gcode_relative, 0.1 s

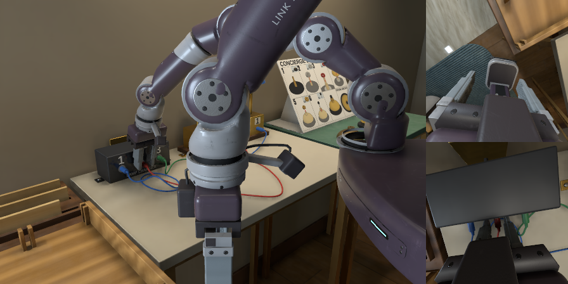R 599 -424 46, 20 -23 -95, -76 -65 0, 30. L 394 121 137, 0 0 -100, 0 -100 0, 94. Base. Camera 396 483 434, 1 -94 -34, -100 0 -1

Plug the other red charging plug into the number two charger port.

T1 G91 G1 X-0.3 Y1.1 Z0.5 A0.0 B0.0 C0.0 S32.0
M100 (base) 0.3 0.6 -0.1
